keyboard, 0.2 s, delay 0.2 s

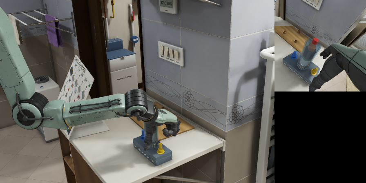R 43 649 1060, -3 99 16, 77 -8 63, 112, tips 19 -12 148, 29 121 151, 7 118 151, -14 48 80. Base. Camera 753, -3 39 92, 100 7 0

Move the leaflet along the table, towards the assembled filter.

> d1 r23 k1 e1 x4 thumb 0 7 1 index 0 -7 1 middle 0 -8 -1
